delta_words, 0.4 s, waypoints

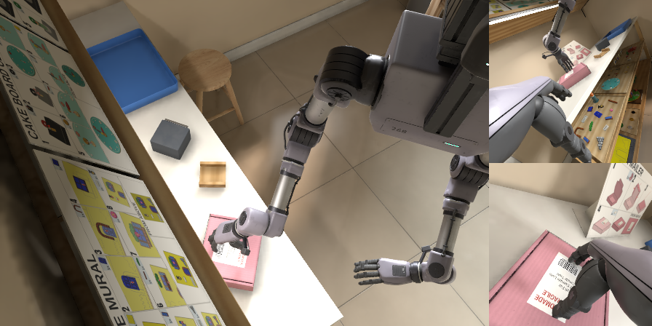R -15 1478 518, 18 98 -11, -96 20 22, 88, tips 15 -3 125, 25 96 125, 5 103 125, -15 97 122, -38 93 108. L 453 1473 444, -36 93 8, 92 37 -12, 96, tips 15 12 123, 26 -104 125, 5 -106 125, -16 -106 122, -40 -102 103. Base. Camera 1566, 2 87 50, 100 -2 0

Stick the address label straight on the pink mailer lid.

R right 72 up 8 near 7 tipaway 2 tipright 1 close 3t501499500i500500500m500494500r500499500l499502499 L right 0t500500500i500498500m500501500r500500500l500500501 B500500500
